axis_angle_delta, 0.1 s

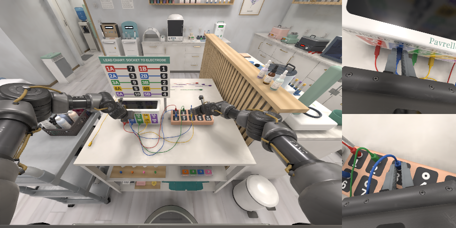R 798 -169 69, 66 37 -66, 50 -87 1, 12. L 684 293 100, 54 1 -84, 1 -100 0, 12. Base. Head 0 45. Camera 128 0 692, 71 0 -71, 0 -100 0

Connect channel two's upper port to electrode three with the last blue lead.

right position: 0.0 0.0 0.3; rotation: -0.35 0.93 0.11 1.3; gripper: 0.0
left position: -0.3 0.0 0.0; rotation: -0.07 -0.95 0.29 0.6; gripper: 0.0
base: 0.0 0.0 0.0
head: 0.1 0.0
